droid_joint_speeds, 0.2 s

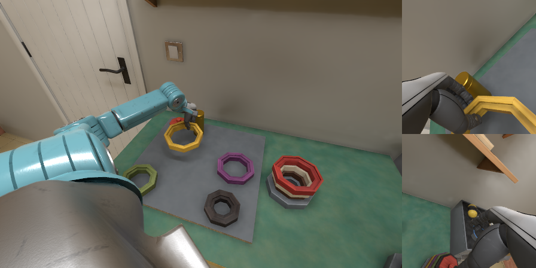R joints 115 19 -67 80 70 -103 55, 540 -89 520, 0 0 -100, 100 0 0, 96, tips 15 -12 123, 21 106 124, 4 106 125. L joints 1 62 9 89 42 -62 32, 441 601 120, -1 1 -100, -84 -54 0, 13, tips 16 -31 124, 21 -59 125, 4 -59 125. Torso joints 355. Base. Camera 103 68 619, 45 60 -66, 80 -60 0

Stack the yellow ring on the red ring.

[0.00, 0.00, 0.00, 0.00, 0.00, 0.00, 0.00, 0.00, 0.000, 0.000, 0.000, 0.000, 0.000, 0.000, 0.000, 0.000, 0.000, 0.62, -0.18, -0.58, 0.27, -0.23, -0.34, 0.17, 1.00, 0.000, 0.000, 0.000, 0.000, 0.000, 0.000, 0.000, 0.000, 0.000, 0.000, 0.000, 0.000, 0.00]
